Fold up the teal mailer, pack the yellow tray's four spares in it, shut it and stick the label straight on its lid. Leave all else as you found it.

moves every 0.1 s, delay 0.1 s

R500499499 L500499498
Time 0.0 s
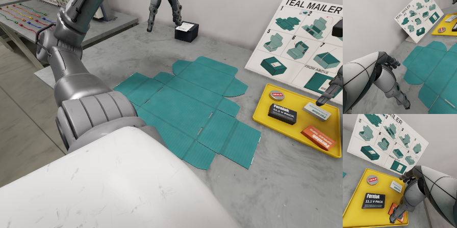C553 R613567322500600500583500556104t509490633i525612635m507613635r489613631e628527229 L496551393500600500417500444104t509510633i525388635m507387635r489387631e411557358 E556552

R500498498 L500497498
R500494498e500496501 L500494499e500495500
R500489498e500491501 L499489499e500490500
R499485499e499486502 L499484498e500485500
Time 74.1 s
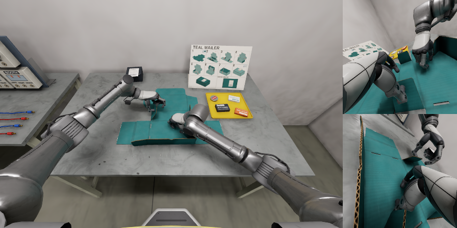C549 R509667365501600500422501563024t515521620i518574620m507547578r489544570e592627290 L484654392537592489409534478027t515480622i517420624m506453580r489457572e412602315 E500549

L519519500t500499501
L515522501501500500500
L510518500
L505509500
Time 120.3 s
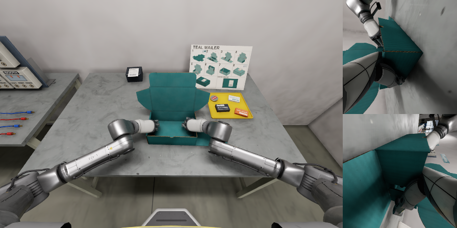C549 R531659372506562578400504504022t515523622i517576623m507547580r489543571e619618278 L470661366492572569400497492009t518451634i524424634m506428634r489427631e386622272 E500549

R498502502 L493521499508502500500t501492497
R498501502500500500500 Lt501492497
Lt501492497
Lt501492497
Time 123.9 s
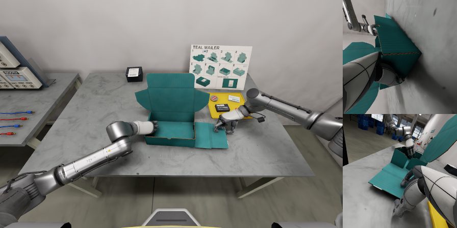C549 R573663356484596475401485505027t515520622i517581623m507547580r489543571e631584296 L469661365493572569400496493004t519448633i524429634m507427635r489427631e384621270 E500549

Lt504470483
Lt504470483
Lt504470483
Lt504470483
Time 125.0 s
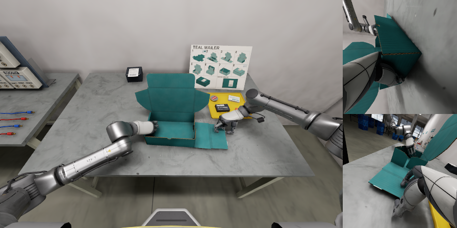C549 R574663357485596475401486505027t515520622i517581623m507547580r489543571e631584297 L469661365492571570400496493004t519448633i524429634m507427635r489427631e385622271 E500549

R499500502500499500500 L498504497507497501500t504470483
R499499502500498500500 L498503496507496501500t504470483
L498503495506496502500t504470483
R500498500501499499500 L499504494505496502500t504470483
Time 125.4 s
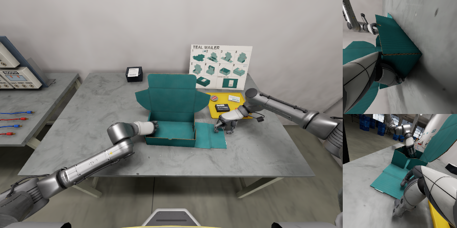C549 R573663357485595474401486503027t515520622i517581623m507547580r489543571e630584297 L468660364487570570401493488004t519449633i524429634m507427635r489426631e387625267 E500549

R500499500501499499500 L500505493505496502500t504470483i499512497
R499499501500498500500 L499505494505496503500t504469483
R499500501 L499507495t504470483
R500500502500499500500 L499510497505498501500t504470483
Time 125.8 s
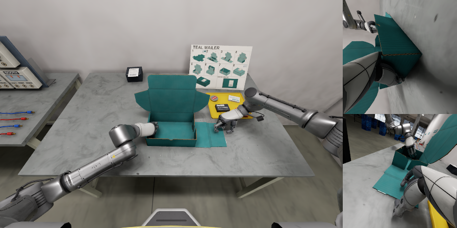C549 R574663358486596474401486501027t515520622i517581623m507547580r489543571e629585298 L468660362482569570402490484004t519448633i524429634m507427635r489426631e390627266 E500549

R499500501500499500500 L499512498t504470483
R499499500 L499512497t504469483
Lt504469483
Lt504469483
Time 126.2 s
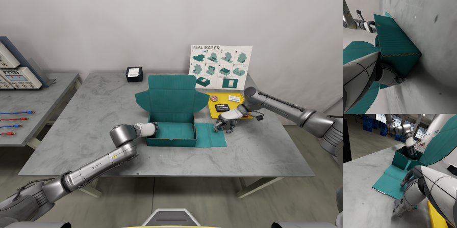C549 R574663358486596474401486500027t515520622i517581623m507547580r489543571e628585299 L468661362482570569402490484004t519449633i524429634m507427635r489426631e390627267 E500549

Lt504469483
Lt504469483
Lt504469483
Lt504469483
Lt504469483
R499499499 Lt504469483
Lt504469483
Lt504469483
R500499499 Lt504469483
Lt504469483
R499499499 Lt504469483
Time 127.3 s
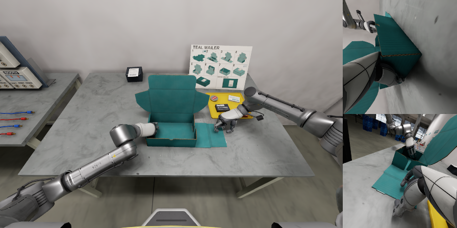C549 R574663358486596474401486500027t515520622i517581623m507547580r489543571e629585299 L468661362482571568402490484004t519449633i524429634m507427635r489426631e390627267 E500549

R498499496500501500500 Lt504469483
R497499493500502499500e505496497 Lt504469483
R497501493500502499500 Lt504469483
R498505497500501500500 Lt504469483
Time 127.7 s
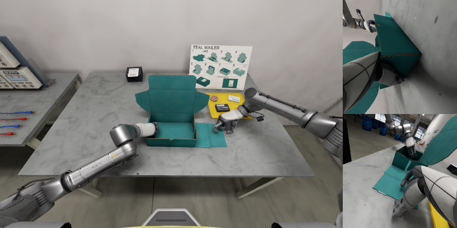C549 R573663357487596474401487502027t515520622i517581623m507547580r489543571e630583298 L468661362482571568402490484004t519449633i524429634m507427635r489426631e390627267 E500549

R498508499 Lt504469483
R497508500 Lt504469483
R497505500 Lt504469483
R496502500 Lt504469483
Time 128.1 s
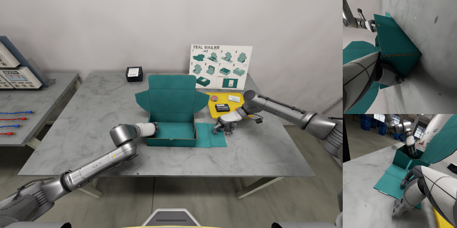C549 R572666356486596474401486502027t515521622i517581623m507547580r489543571e629585298 L468661362482571568402490484004t519449633i524429634m507427635r489426631e390627267 E500549

R495501499 Lt504469483
R494501499t500500501 Lt504469483
R493501500 Lt504469483
R493501500 Lt504469483
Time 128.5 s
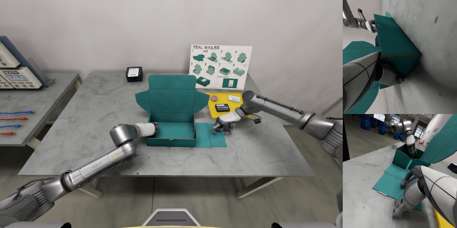C549 R571666357487596474401487503027t515521621i517581623m507547580r489543571e629586298 L468661362482571568402490484004t519449633i524429634m507427635r489426631e390627267 E500549

R493501499 Lt504469483
R492501499 Lt504469483
Rt500503501 Lt504469483
R495502500t501505501 Lt504469483
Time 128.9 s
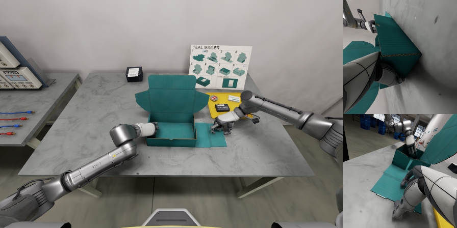C549 R569666357487596474401487503032t514516622i517581623m507547580r489543571e628586299 L468661362482571568402490484004t519449633i524429634m507427635r489426631e390627267 E500549

Rt501507501 Lt504469483
Rt501508501 Lt504469483
R496500499t501509501 Lt504469483
R495497499t502510501 Lt504469483
R495494499 Lt504469483
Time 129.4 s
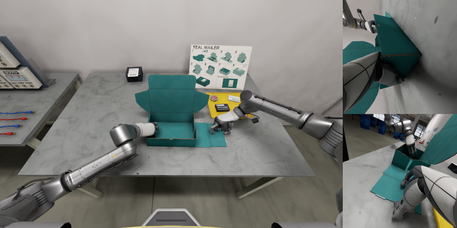C549 R569665357487596475401487503032t514516623i517581623m507547580r489543571e628585299 L468661362482571568402490484004t519449633i524429634m507427635r489426631e390627267 E500549

R494491499t502512499 Lt504469483
R494489499t502513498 Lt504469483
R494489499500500502500t503514497 Lt504469483
R494492499t503516497 Lt504469483
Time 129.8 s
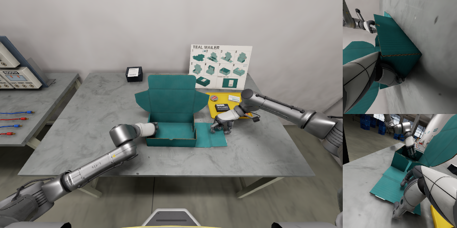C549 R568662357487596475401487503033t514515624i517581623m507547580r489543571e629584298 L468661362482571568402490484004t519449633i524429634m507427635r489426631e389627267 E500549

R494496499500500502500t503516496 Lt504469483
Rt503517496 L499510499507499501500t504469483
Rt503517496 Lt504469483
Rt503518496 Lt504469483
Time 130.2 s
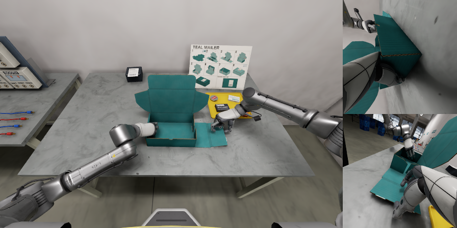C549 R568661357485596475401485503031t514516623i517581623m507547580r489543571e630584298 L468661362482571568402490484004t519449634i524429634m507428635r489427631e389627267 E500549

Rt503519496 Lt504469483
R492493499500499503500 Lt504469483
R489484499500499506500t504520496e500496502 Lt504469483
R487478499500500508500 Lt504469483
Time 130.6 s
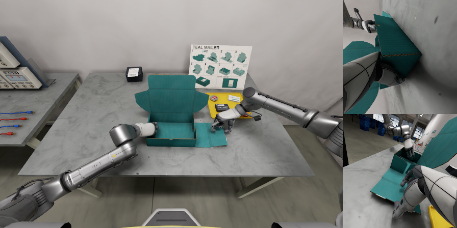C549 R568659357483595475401484503031t514517622i517581623m507547580r489543571e630582298 L468661362482571568402490484004t519449634i524429634m507428635r489427631e389627267 E500549

R486478499500500508500t504521496 Lt504469483
R485479499500499507500 Lt504469483
R486479499500499506500 Lt504469483
R487479498499500505500t501506499 Lt504469483
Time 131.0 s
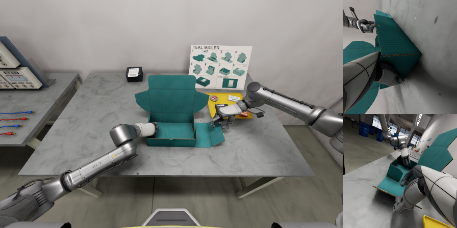C549 R564649357475594476403474502015t517533619i517581623m507547580r489543571e632581297 L468661362482571568402490484004t519449634i524429634m507428635r489427631e390627267 E500549

R488479499499500505500t500500501 Lt504469483
R487479499500500505500t499496502 Lt504469483
R486480500500500504500t499493502 Lt504469483
R484481500500500503500t499492502e498494506 Lt504469483
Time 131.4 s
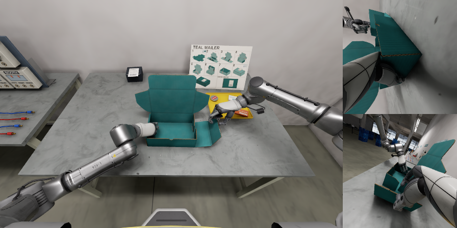C549 R559641357469592475405468503016t517532620i517581623m507547580r489543571e633579297 L469661362482571568402490484004t519449634i524429634m507428635r489427631e390627267 E500549

R482482500t499493501 Lt504469483
R482483500t499494501 Lt504469483
R481485500t499496500 Lt504469483
R479486501 Lt504469483
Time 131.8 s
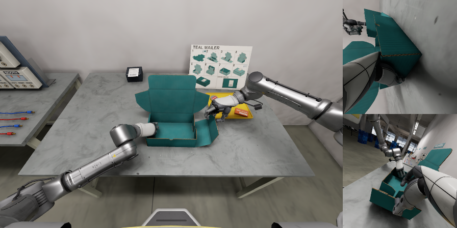C549 R551633357467591475406467502026t515522622i517581623m507547580r489543571e632576299 L469661362482571568402490484004t519449634i524429634m507428635r489427631e390627267 E500549

R478488501t500499500 Lt504469483
R478490500 Lt504469483
R477491500 Lt504469483
R476493500t500502500e491498511 Lt504469483
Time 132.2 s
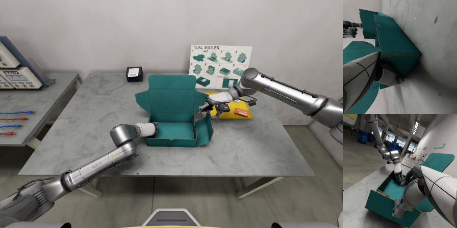C549 R542628357467591475406466502029t514519622i517581623m507547580r489543571e630576303 L469661362482571568402490484004t519449634i524429634m507428635r489427631e390627267 E500549

R476495500e491499510 Lt504469483
R476496500e490501510 Lt504469483
R476498500t500502500e489502510 Lt504469483
R474500499 Lt504469483
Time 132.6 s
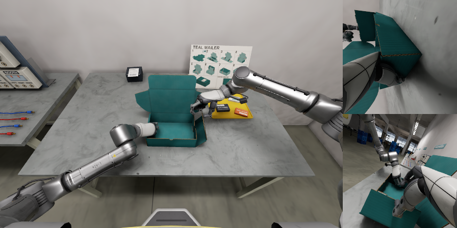C549 R532626357467591475406467502028t515520622i517581623m507547580r489543571e626575307 L469661362482571568402490484004t519449634i524429634m507428635r489427631e390627267 E500549

R472502498 Lt504469483
R472506498 Lt504469483
R474509498 Lt504469483
R476513499 Lt504469483
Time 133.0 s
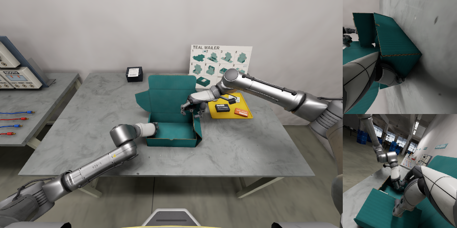C549 R521628357467591475406467502027t515521622i517581623m507547580r489543571e620578311 L469661362482571568402490484004t519449634i524429634m507428635r489427631e390627267 E500549

R478517500e484510509 Lt504469483
R481521500 Lt504469483
R485522500 Lt504469483
R503508499 Lt504469483
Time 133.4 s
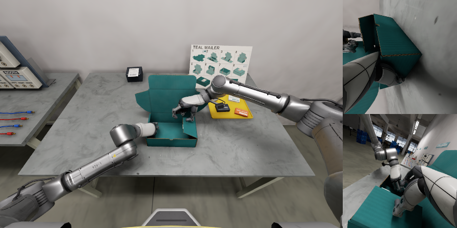C549 R512636357467591475406466502027t515521622i517581623m507547580r489543571e614583314 L469661362482571568402490484004t519449634i524429634m507428635r489427631e390627267 E500549

R526485499501501502500 Lt504469483
R545476498503502505500e533488478 Lt504469483
R553481497505502508500t500499500 Lt504469483
R556488497507503510500 Lt504469483
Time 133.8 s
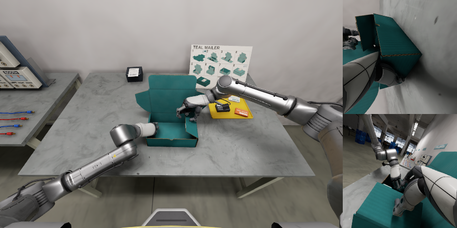C549 R524631357462590479407462503026t515522622i517581623m507547580r489543571e626580305 L469661362482571568402490484004t519449634i524429634m507428635r489427631e390627267 E500549

R557493497507503511500 Lt504469483
R557498497507503511500e527507461 Lt504469483
R557504497507504510500e522507464 L498510499t504469483
R557509497508505510500e518509466 Lt504469483
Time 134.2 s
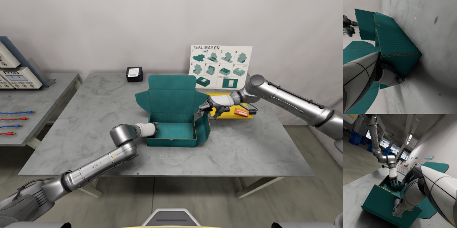C549 R547628356448585491414448502027t515521622i517581623m507547580r489543571e638582288 L469661362482571568402490484004t519449634i524429634m507428635r489427631e390627267 E500549

R556510497508505509500e513511469 Lt504469483
R539508498505503506500e507509480 Lt504469483
R517503499502501503500e502503494 Lt504469483
Re499501501 Lt504469483
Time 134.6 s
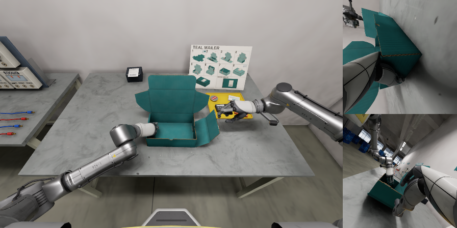C549 R566632356439579502421439502027t515521622i517581623m507547580r489543571e641585279 L468661363482571568402490484004t519449634i524429634m507428635r489427631e389627267 E500549

Lt504469483
Lt504469483
Rt500499502i500502503m500500502 Lt504469483
Rt498493508i501510509m499501516r500498508 Lt504469483
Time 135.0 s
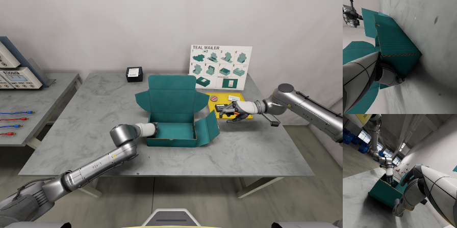C549 R566632356439579502421439502027t515521622i517582624m507547581r489543571e642585279 L468661362482571568402490484004t519449634i524429634m507428635r489427631e390627267 E500549

Rt496481512i504522512m498520541r499505533 Lt504469483
Rt495475509i505523508m499545550r499531555 Lt504469483
Rt496478503i506516503m501555536r501560549 Lt504469483
Ri505506500m502541513r501558526 Lt504469483
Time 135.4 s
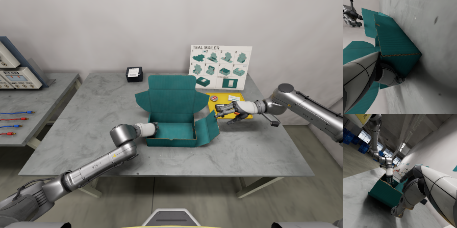C549 R566632356439579502421439502085t510496634i522608636m505587634r489571627e642585279 L468661362482571568402490484004t519449634i524429634m507428635r489427631e390627267 E500549

Rt499494499i503505499m501523501r500535505 Lt504469483
Rm500513500r500516498 Lt504469483
Rr500510499 Lt504469483
R500500500t500502500i500499500m500498500r500502499 Lt504469483
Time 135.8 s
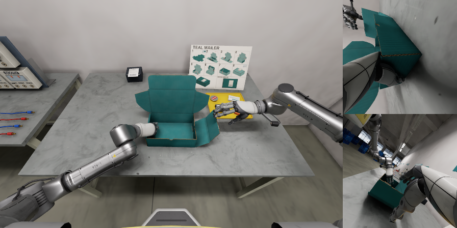C549 R566632356439579502421439502104t509490633i525612635m506612636r489610632e642585279 L468661362482571568402490484004t519449634i524429634m507428635r489427631e390627267 E500549

R502503502t501506501i500495501m500492500r500495500 Lt504469483
R506507505t501509501i500492501m500489500r500490500 Lt504469483
R508510507500500501500t502510500i500490500m500489500r500489500 Lt504469483
R509511507t502510500i500490500m500489500r500489500 Lt504469483
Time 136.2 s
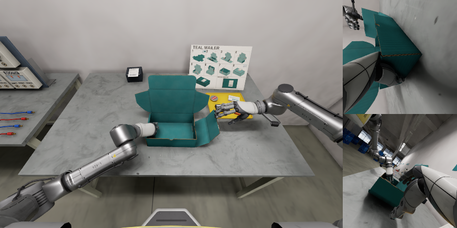C549 R569635358438579502422438502086t510500634i524603636m506601635r489602631e640587280 L468661362482571568402490484004t519449634i524429634m507428635r489427631e390627267 E500549

R508511507500500501500t502510500i500491500m500495500r500496500 Lt504469483
R509510508t501504500i500496500m500495500r500496500 Lt504469483
R508511507500500501500t501504500i500497500m500497500r500496500 Lt504469483
R508511507i500497500 Lt504469483
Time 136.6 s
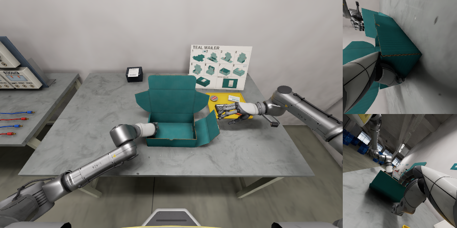C549 R573639361437577502423437502070t512508634i524595636m506593635r489594631e637591283 L468661362482571568402490484004t519449634i524429634m507428635r489427631e390627267 E500549

R506512507 Lt504469483
R503513506500500500500t500501500i500501500m500499500 Lt504469483
R498514504t500506500i500499500m500497500 Lt504469483
R493514503t500501500m500499500 Lt504469483
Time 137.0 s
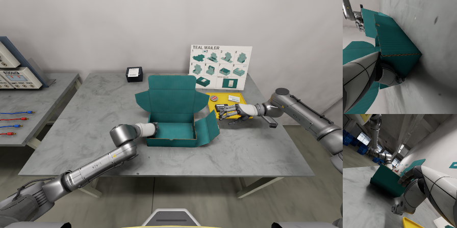C549 R575645363436577502423436502066t512511634i524594636m506591635r489592631e633594285 L468661362482571568402490484004t519449634i524429634m507428635r489427631e390627267 E500549

R490512501t500499500m500501500r500501500 Lt504469483
R488511500m500501500r499500500e494505506 Lt504469483
R484504500500500500500e496502505 Lt504469483
R477495500 Lt504469483
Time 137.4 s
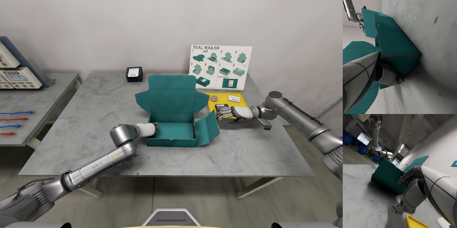C549 R570649364436577501423436502066t512510634i524592636m506592635r488592631e631596287 L468661362482571568402490484004t519449634i524429634m507428635r489427631e390627267 E500549

R474488500 Lt504469483
R474485500r501500500 Lt504469483
R474485500 Lt504469483
R473487500 Lt504469483
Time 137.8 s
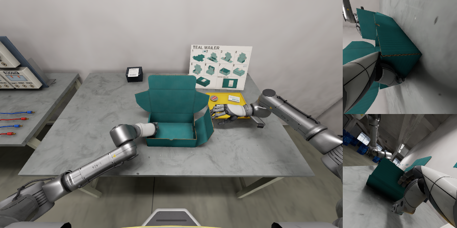C549 R559644364436577501423436502066t512510634i524592636m506591635r489592631e631596287 L468661362482571568402490484004t519449634i524429634m507428635r489427631e390627267 E500549

R472489500e497498507 Lt504469483
R471492500m500501500e496498508 Lt504469483
R471495501500500500500 Lt504469483
R470497500500500499500 Lt504469483
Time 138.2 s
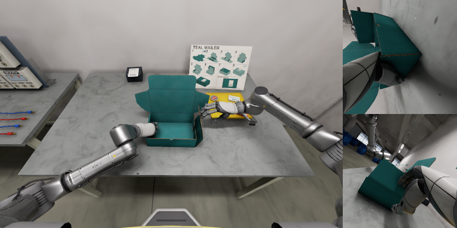C549 R547641365436577501423436502065t512510634i524592636m506592635r489592631e630595290 L468661362482571568402490484004t519449634i524429634m507428635r489427631e390627267 E500549

R470499500500500498500i501500499 Lt504469483
R471501500500500497500 Lt504469483
R473505500503500494500e494496511 Lt504469483
R477509500506501489500 Lt504469483
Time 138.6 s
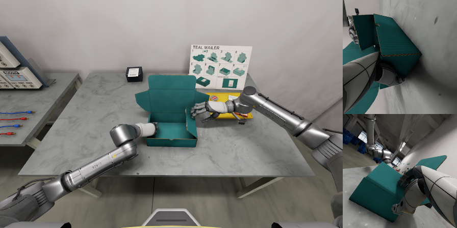C549 R535642365440580502420440501065t512510634i525591635m506591635r489592631e627595294 L468661362482571568402490484004t519449634i524429634m507428635r489427631e390627267 E500549

R484508500508501486500 Lt504469483
R490507499510501485500t500501500i500498500m501500500 Lt504469483
R494508499512502486500t501504500i500495500m500496500r500496500 Lt504469483
R494510498513502487500t501505500i500494501m500495500r500495500 Lt504469483
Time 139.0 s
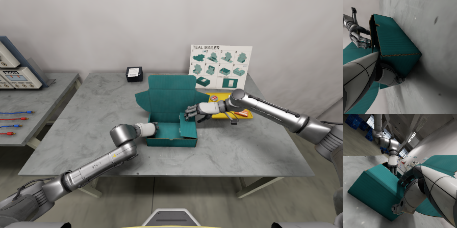C549 R531646365458589515409458495063t512511634i525591635m507590635r489592631e628588297 L469661362482571568402490484004t519449634i524429634m507428635r489427631e390627267 E500549

R495511498514503488500t501505500i499494501m500495500r500495500 Lt504469483
R496513498514504488500t501504500i499500500m500495500r500495500e504481506 Lt504469483
R497513496514504488500t501504500m500495500r500495500e503490502 Lt504469483
R497511495514503489500t501504500m500495500r500495500 Lt504469483
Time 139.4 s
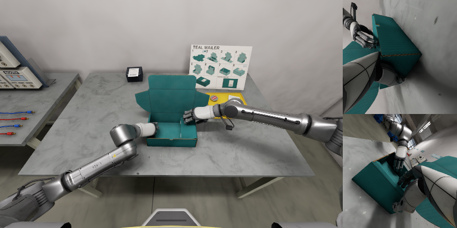C549 R530651365475591534403476493053t513517634i524588635m506584635r489585631e630582299 L469661362482571568402490484004t519449634i524429634m507428635r489427631e390627267 E500549

R498510494515504489500t501504500m500500501r500495500 Lt504469483
R500509495515506489500t501504500m500501500r500495500 Lt504469483
R501508495514507489500r500495500 Lt504469483
R501506496513507489500t501503500r500495500 Lt504469483
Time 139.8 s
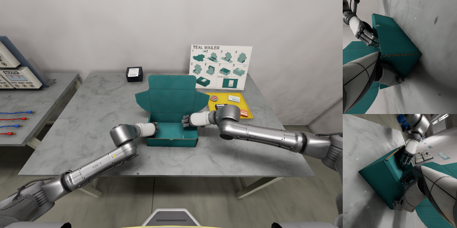C549 R530654364491584553400492497049t514521634i524589635m506583635r489579631e629597290 L469661362482571568402490484004t519449634i524429634m507428635r489427631e390627267 E500549

R502506497512507490500t500503500r500495500 Lt504469483
R503506497511507491500t500503500r500495500 Lt504469483
R504506498509506493500t500503500r500495500 Lt504469483
R505506499507504496500t500503500r499495500 Lt504469483
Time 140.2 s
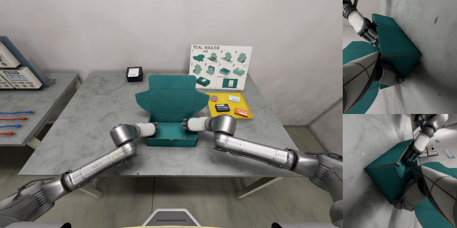C549 R531655363506576565400504505046t514524634i524589635m506584635r489572631e625610282 L469661362482571568402490484004t519449633i524429634m507428635r489427631e390627267 E500549

R506505500505502498500t500503500r499495500 Lt504469483
R507505500t500503500r500495500 Lt504469483
R507504500501501499500t500503500r500499499 Lt504469483
R507503501t500503500 Lt504469483
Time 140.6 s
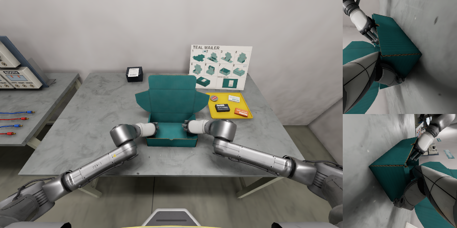C549 R533656363508572569400505506042t515528634i524589635m506584635r488571632e625612278 L469661362482571568402490484004t519449633i524429634m507428635r489427631e390627267 E500549

R506503501t500503500r500498499 Lt504469483
R505503501500501499500t500503500r500498499 Lt504469483
Rt500503500r500498499 Lt504469483
Lt504469483
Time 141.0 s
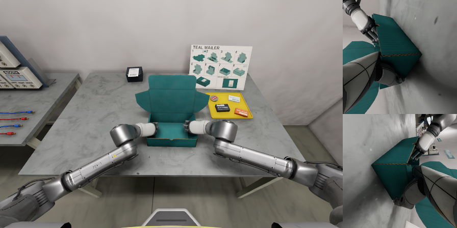C549 R534657363508572569400505506038t515532634i524589635m506584635r488574632e625612278 L469661362482571568402490484004t519449633i524429634m507428635r489427631e390627267 E500549

Rt500502500r501499500 Lt504469483
Rt500502500 Lt504469483
Lt504469483
Rt500502500 Lt504469483
Rt500502500 Lt504469483
Rt500502500 Lt504469483
